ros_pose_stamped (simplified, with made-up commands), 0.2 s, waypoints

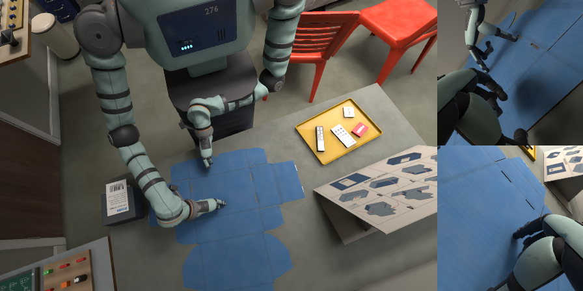R 453 -125 10, 1 1 -100, 8 100 1, 63, tips 13 -13 102, 13 90 103, 5 37 63. L 277 -92 13, 13 -1 -99, -99 7 -13, 28, tips 13 -12 91, 13 -67 91, 5 -37 62. Base. Camera 555 -33 803, -38 -1 -93, 25 96 -11
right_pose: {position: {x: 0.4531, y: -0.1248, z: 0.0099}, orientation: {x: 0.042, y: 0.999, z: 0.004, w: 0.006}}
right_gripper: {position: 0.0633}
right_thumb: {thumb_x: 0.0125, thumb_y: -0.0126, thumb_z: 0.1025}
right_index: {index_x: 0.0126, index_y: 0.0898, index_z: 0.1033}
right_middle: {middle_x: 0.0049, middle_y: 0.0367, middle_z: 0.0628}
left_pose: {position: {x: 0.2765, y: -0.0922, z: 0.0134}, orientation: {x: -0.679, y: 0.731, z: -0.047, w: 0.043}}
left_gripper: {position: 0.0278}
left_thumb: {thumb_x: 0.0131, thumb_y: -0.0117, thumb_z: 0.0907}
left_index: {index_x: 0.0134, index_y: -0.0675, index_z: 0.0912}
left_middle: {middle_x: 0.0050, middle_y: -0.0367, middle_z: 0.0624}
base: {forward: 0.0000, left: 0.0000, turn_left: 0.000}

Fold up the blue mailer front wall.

right_pose: {position: {x: 0.4515, y: -0.1255, z: -0.0049}, orientation: {x: 0.041, y: 0.999, z: 0.000, w: 0.001}}
right_gripper: {position: 0.0479}
right_thumb: {thumb_x: 0.0143, thumb_y: -0.0045, thumb_z: 0.1053}
right_index: {index_x: 0.0143, index_y: 0.0887, index_z: 0.1041}
right_middle: {middle_x: 0.0049, middle_y: 0.0364, middle_z: 0.0630}
left_pose: {position: {x: 0.2778, y: -0.0923, z: 0.0131}, orientation: {x: -0.679, y: 0.731, z: -0.046, w: 0.042}}
left_gripper: {position: 0.0280}
left_thumb: {thumb_x: 0.0132, thumb_y: -0.0119, thumb_z: 0.0904}
left_index: {index_x: 0.0133, index_y: -0.0670, index_z: 0.0914}
left_middle: {middle_x: 0.0050, middle_y: -0.0368, middle_z: 0.0627}
base: {forward: 0.0001, left: 0.0002, turn_left: 0.000}
